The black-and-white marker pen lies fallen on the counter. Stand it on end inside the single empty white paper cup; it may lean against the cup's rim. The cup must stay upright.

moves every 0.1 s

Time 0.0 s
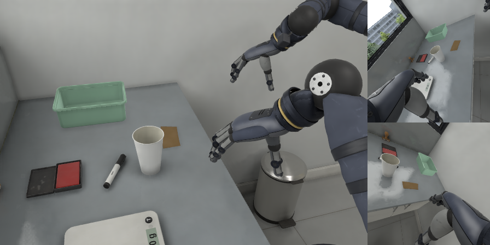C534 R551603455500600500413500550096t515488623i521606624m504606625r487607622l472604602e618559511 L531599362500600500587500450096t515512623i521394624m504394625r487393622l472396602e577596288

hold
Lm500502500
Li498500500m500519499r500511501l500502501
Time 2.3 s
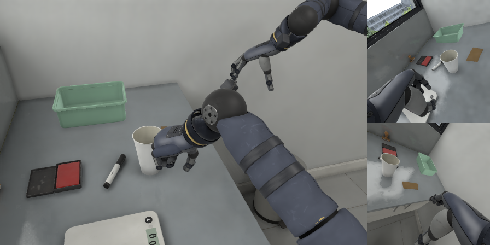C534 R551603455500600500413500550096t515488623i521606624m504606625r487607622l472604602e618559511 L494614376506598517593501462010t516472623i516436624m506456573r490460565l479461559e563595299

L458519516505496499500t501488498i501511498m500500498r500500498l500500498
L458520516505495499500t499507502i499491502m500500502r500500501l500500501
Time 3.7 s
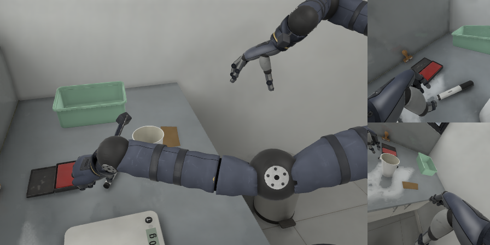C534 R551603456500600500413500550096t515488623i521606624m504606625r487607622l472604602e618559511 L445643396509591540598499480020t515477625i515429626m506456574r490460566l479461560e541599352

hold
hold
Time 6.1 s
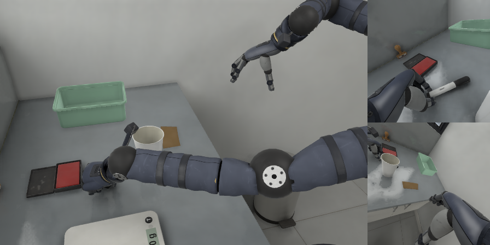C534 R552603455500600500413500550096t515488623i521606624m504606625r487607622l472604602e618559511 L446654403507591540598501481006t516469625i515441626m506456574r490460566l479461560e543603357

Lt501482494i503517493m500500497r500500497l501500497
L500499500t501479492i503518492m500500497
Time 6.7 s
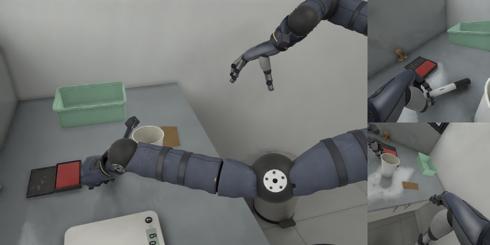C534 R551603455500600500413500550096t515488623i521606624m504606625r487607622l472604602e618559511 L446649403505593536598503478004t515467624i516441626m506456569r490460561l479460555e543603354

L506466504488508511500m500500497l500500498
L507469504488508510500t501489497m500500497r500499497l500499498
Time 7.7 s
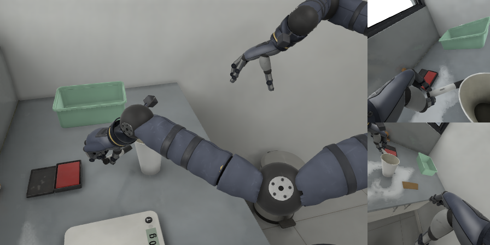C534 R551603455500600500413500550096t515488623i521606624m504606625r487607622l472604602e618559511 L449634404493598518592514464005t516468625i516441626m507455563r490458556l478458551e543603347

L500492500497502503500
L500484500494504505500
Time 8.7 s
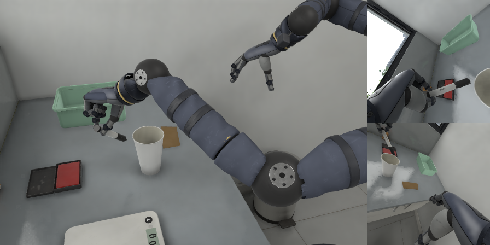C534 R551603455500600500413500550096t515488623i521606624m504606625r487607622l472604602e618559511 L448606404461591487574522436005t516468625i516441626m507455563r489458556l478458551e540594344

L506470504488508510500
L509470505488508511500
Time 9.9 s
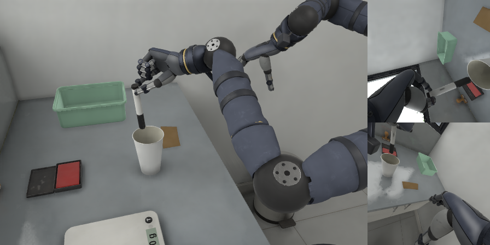C534 R551603455500600500413500550096t515488623i521606624m504606625r487607622l472604602e618559511 L473588419417547470536505407005t516468625i516441626m507455563r490457556l478458551e541592339

L514504509493504505500t501490497
L507502505496502503500
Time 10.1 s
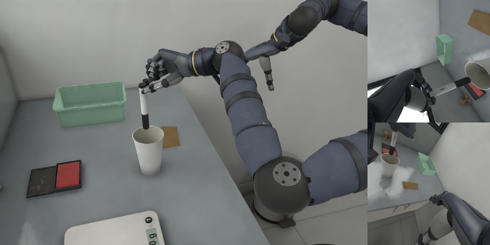C534 R551603455500600500413500550096t515488623i521606624m504606625r487607622l472604602e618559511 L476589421414542470533501406005t516468625i516441626m507455563r490457556l478458551e541592339

L503501502
hold
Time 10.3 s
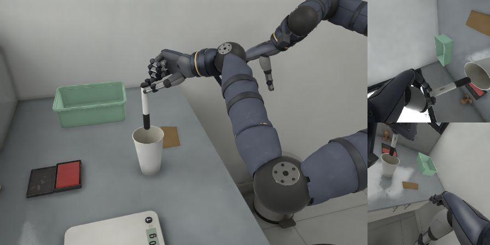C534 R551603456500600500413500550096t515488623i521606624m504606625r487607622l472604602e618559511 L477589422413540471532500405005t516468625i516441626m507455563r490457556l478458551e541592339

hold
hold
L499506500501500498500
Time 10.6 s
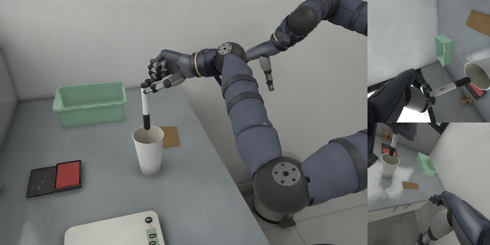C534 R551603455500600500413500550096t515488623i521606624m504606625r487607622l472604602e618559511 L477589421413540471532500405005t516468625i516441626m507455563r490457556l478458551e541592339

L497514500502500497500
L497526499502500497500
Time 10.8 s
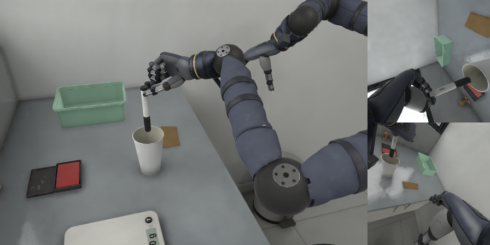C534 R551603456500600500413500550096t515488623i521606624m504606625r487607622l472604602e618559511 L476592422414543471532501405005t516468625i516441626m507455563r490457556l478458551e541593339

L498536499501500498500
L499545499e507516494
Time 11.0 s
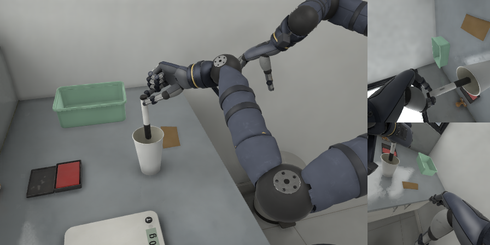C534 R551603455500600500413500550096t515488623i521606624m504606625r487607622l472604602e618559511 L476600421415545471532501405005t516468625i516441626m507455563r490457556l478458551e542597338

L499548500501500499500e508517494
L500545500e508517496
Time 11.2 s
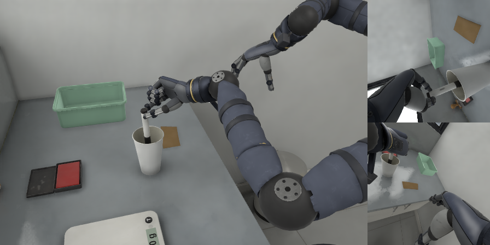C534 R551603455500600500413500550096t515488623i521606624m504606625r487607622l472604602e618559511 L475610421416545471533501405005t516468625i516441626m507455563r490457556l478458551e544600336

L501539501
L501529501
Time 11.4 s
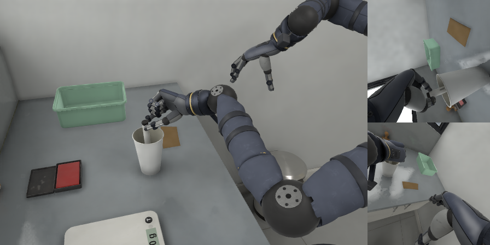C534 R551603455500600500413500550096t515488623i521606624m504606625r487607622l472604602e618559511 L475619421416546472533502405005t516468625i516441626m507455563r490457556l478458551e546604336

L501519500
L500511500
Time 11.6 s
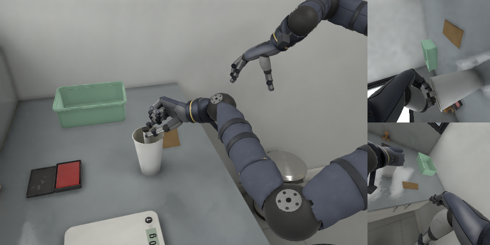C534 R551603455500600500413500550096t515488623i521606624m504606625r487607622l472604602e618559511 L476624421416546472532502405005t516468625i516441626m507455563r490457556l478458551e547606336

L500506500
L500503500
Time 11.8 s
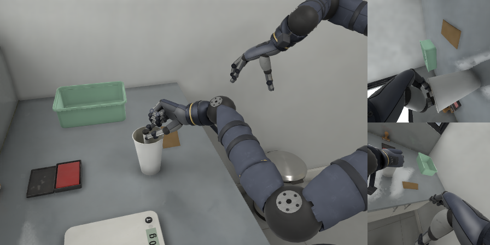C534 R551603455500600500413500550096t515488623i521606624m504606625r487607622l472604602e618559511 L475625421416546472532502405005t516468625i516441626m507455563r490457556l478458551e547607336

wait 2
Lt501495499i501505498
Lt501500500i500501500
Lt500502500i500499500
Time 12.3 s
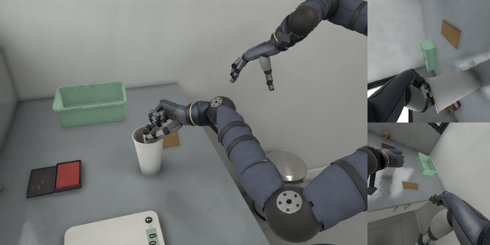C534 R551603455500600500413500550096t515488623i521606624m504606625r487607622l472604602e618559511 L475625421416546472532502405006t515469625i516441626m507455563r490457556l478458551e547607336

Lt500503500i500497500
Lt500504500i499496500
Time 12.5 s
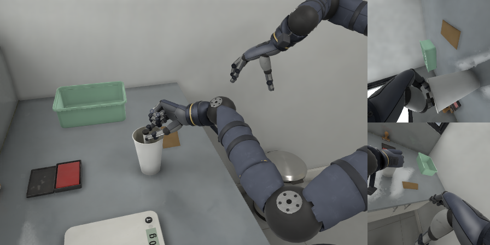C534 R551603455500600500413500550096t515488623i521606624m504606625r487607622l472604602e618559511 L475625421416546472532502405008t515471625i516440626m507455563r490457556l478458551e547607336

Lt500506500i499491500m500500502r500501502l500501501
Lt500503500i499494500m500502506r500500504l501502505
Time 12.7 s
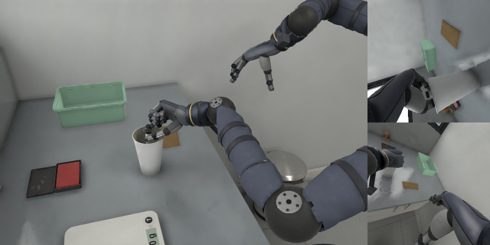C534 R551603455500600500413500550096t515488623i521606624m504606625r487607622l472604602e618559511 L475626421416546472532501405013t515473625i515436626m507455563r490457557l478458551e547607336

Li500496499m500501504r500501504l500501503
Lm500501507l501501505
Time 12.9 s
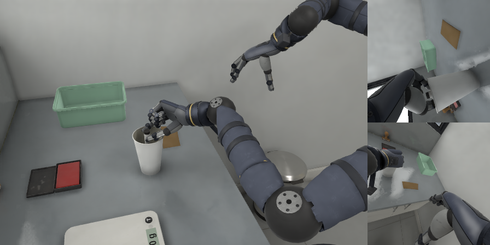C534 R551603455500600500413500550096t515488623i521606624m504606625r487607622l472604602e618559511 L475625421416546472532502405016t515475625i515432626m507456567r490458560l478460554e547607336

Lr500503504l501501504
L501496500m500500505r500502504
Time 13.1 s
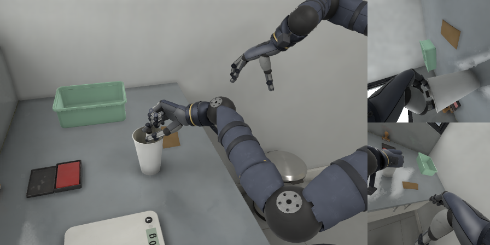C534 R551603455500600500413500550096t515488623i521606624m504606625r487607622l472604602e618559511 L475625421416546472532502405016t515475625i515431625m507457571r490459561l478460557e547607336

L501491500i500501500r500501504l500501502
L504483501t500503499i500497500m499500502l500500502
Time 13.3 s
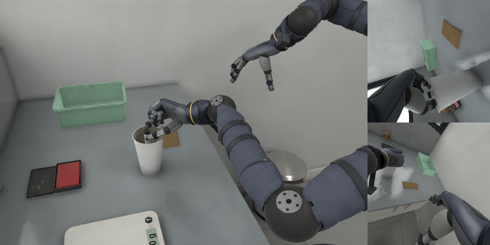C534 R551603455500600500413500550096t515488623i521606624m504606625r487607622l472604602e618559511 L476624421416546472532502405016t515475625i515431625m507456573r490460564l479461558e547606336

L509475503r500500502
L517467506t500503500
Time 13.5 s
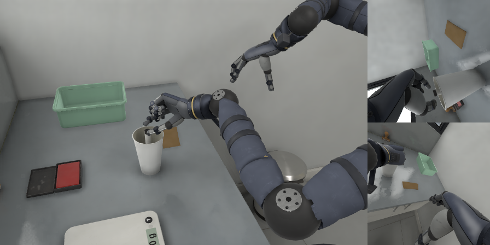C534 R551603455500600500413500550096t515488623i521606624m504606625r487607622l472604602e618559511 L477619422416546472532502405019t515477624i515429625m506456574r490460565l478461560e546604336

L525464508
L529467509
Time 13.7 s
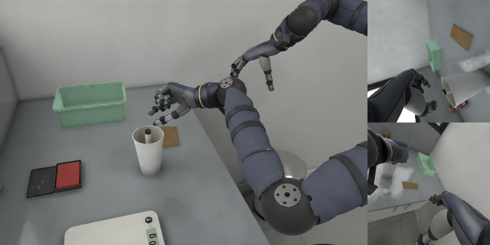C534 R551603455500600500413500550096t515488623i521606624m504606625r487607622l472604602e618559511 L482611424416546472532502405020t515478624i515429625m506456574r490460566l478461560e545603337

L527474509
L519484507e495492508
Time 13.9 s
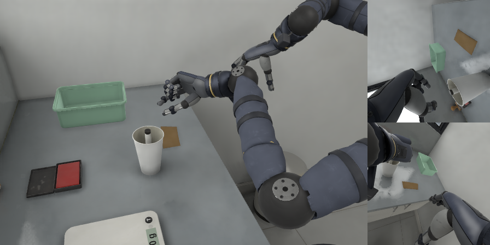C534 R552603455500600500413500550096t515488623i521606624m504606625r487607622l472604602e618559511 L488605426415546472532502405021t515478625i515428625m506456574r490460566l478461560e544601339

L509494503e497495503
hold
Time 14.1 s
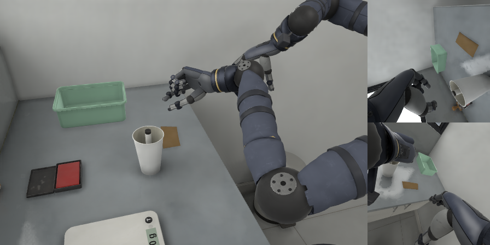C534 R552603456500600500413500550096t515488623i521606624m504606625r487607622l472604602e618559511 L491603426416546472532502405021t515478625i515428625m506456574r490460566l478461560e543600340

hold
hold
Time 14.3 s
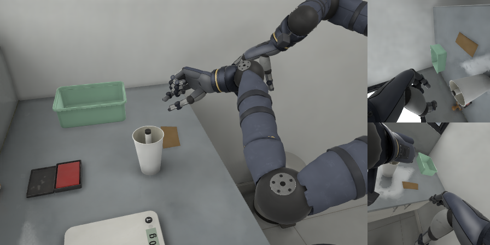C534 R551603455500600500413500550096t515488623i521606624m504606625r487607622l472604602e618559511 L491603426416546472532502405021t515478625i515428625m506456574r490460566l478461560e543600340

hold
hold
